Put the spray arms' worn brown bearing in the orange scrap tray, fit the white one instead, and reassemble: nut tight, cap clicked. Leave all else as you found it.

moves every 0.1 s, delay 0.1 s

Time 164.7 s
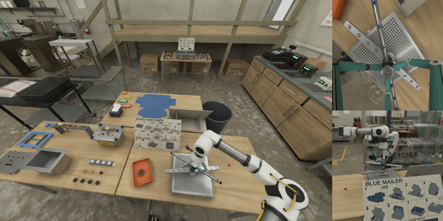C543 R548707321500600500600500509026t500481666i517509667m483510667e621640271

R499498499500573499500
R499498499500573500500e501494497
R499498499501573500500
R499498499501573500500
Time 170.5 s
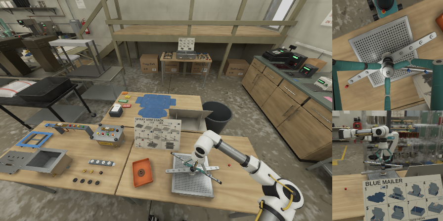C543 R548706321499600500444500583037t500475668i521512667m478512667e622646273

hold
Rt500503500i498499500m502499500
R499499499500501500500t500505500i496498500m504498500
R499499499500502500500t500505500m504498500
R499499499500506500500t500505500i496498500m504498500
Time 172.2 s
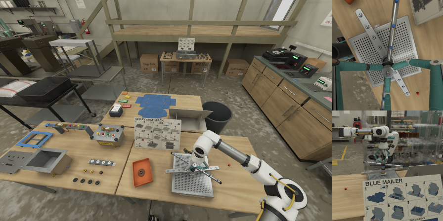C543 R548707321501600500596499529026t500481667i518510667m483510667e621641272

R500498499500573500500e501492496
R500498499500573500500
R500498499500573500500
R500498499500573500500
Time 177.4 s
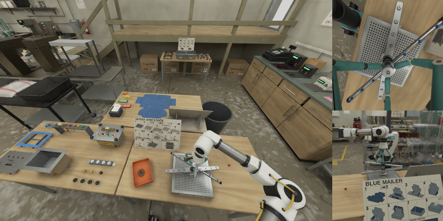C543 R548707321500600500496500600037t500475667i521512667m478512667e622644272

R499499499500430500500
R498499499500449500500
R499499500500471500500
hold
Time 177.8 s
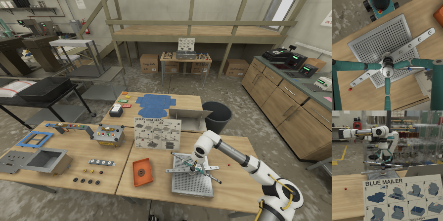C543 R548707321500600500447500585037t500475667i521512667m478512667e622646273

hold
hold
hold
R498499499500501500500t500502500i497499500m502499500
R498499499500503500500t500504500i496498500m504498500
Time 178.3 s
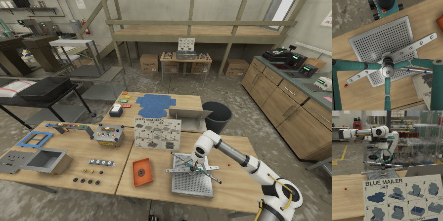C543 R548707321499600500444500583036t500476667i521512667m478512667e622646273

R498499499500506500500t500504500i496498500m504498500
R499499499500513500500t500504500i496498500m504498500
R499499499500531500500t500500501i499500500m501500500
R499499499500550500500t500503499i496498498m504497498e501494497
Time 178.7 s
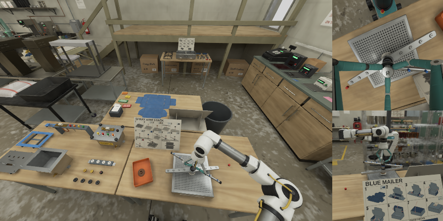C543 R548707321499600500456500590029t500479668i518510668m482511668e622646273

R499499499500563499500t500506496i492496495m507495495
R499499499500569499500t500507496i491496495m508494496
R499498499500572500500t500507496i490495495m508494496
R499498499500573500500e502494496
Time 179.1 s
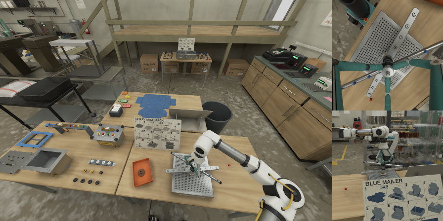C543 R548707321500600500527500596027t500481667i518510667m483510667e621644272

R499498499500573500500
R499498499500573500500
R499498499501573500500
R499498499501573500500e502495496
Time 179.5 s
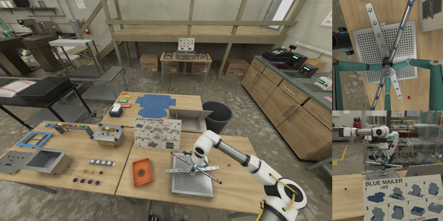C543 R548707321500600500588500547027t500480666i517509667m483510667e621642272

R499498499500573500500
R499498499500573500500e501492496
R499498499500573500500
R499498499500573500500
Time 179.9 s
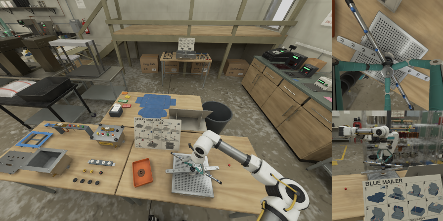C543 R548707321500600500598500478027t500480666i517509667m483510667e621639271

R499498499500573500500
R499498499500573500500
R499498499500573500500e500491495
R499498499500573500500
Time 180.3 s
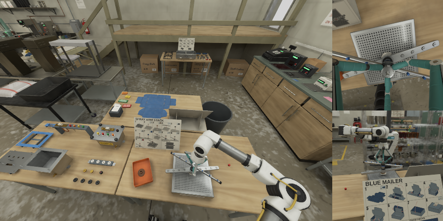C543 R548707321500600500552500415027t500480666i517509667m483510667e621638271

R499498499500573499500
R499499499500573499500e500490496
R499498499500573500500
R499498499500573500500
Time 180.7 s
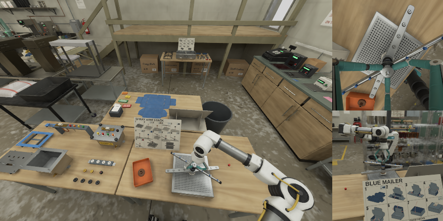C543 R548708321500600499474499403026t500481666i517510667m483510667e621634270

R499498499500573500500
R499498499500572500500e501492495
R499498499500572500500
R499498499500573500500
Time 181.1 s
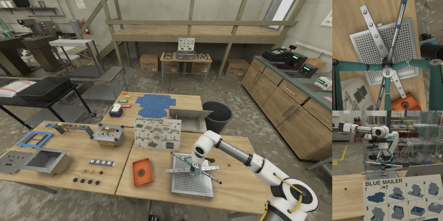C543 R548707321499600500412499452026t500481666i517510667m483510667e620631269

R499498498500573500500e499489495
R499498499500569500500
R499498499500551500500
hold
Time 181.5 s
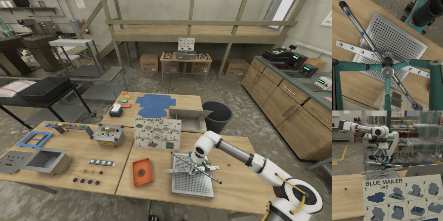C543 R548707321500600500406499534026t500481666i517510667m483510667e620628268

hold
hold
hold
hold
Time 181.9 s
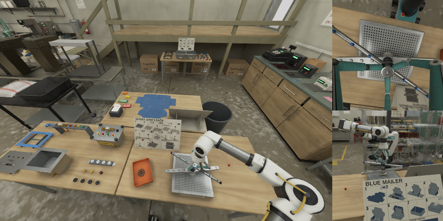C543 R548707321499600500410499543026t500481666i517510667m483510667e619627268

R499498499500498500500t500505497i493497497m507496496
R499498499500493500500t500502499i498499499m502499499
R499498499500475500500t500499500i501500500m499500500
R499498499500455500500t500499500i501500500m499501500
R499499499500439500500t500498500i502500500m499501500
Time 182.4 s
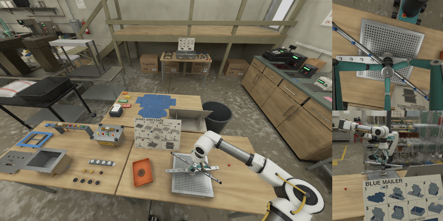C543 R548707321499600500404499530029t500480666i518511667m481510667e620629268

R499499499500432500500t500497500i502501500m498501500e504510501
R499499499500429500500t500497500i502501500m498501500
R499499499500429499500m498501500
R498499499500428499500i501501500m499501500
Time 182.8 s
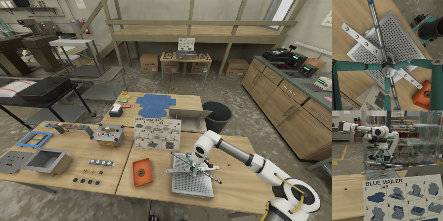C543 R548707321499600500410499457035t500476667i520511667m479511667e620632269

R498499499500428500500t500499501e502509502
R499499499500428500500
R499499499501428500500
R499499499501428500500
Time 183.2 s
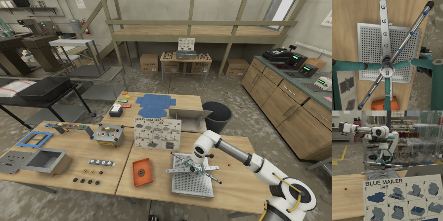C543 R548707321500600499477499403037t500475667i521512667m478512667e621634270

R499499499500428500500e503510501
R499499499500429500500
R499498499500429500500
R499499499500428500500e502508501
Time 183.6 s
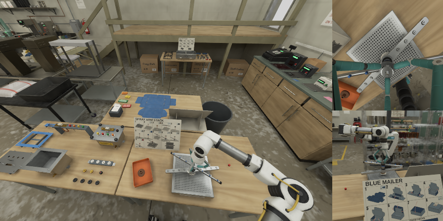C543 R548707321500600500553500415037t500475668i521512667m478512667e621637271

R499499499500428500500
R498499499500428500500
R498499499500428500500e502507500
R499499499500428500500
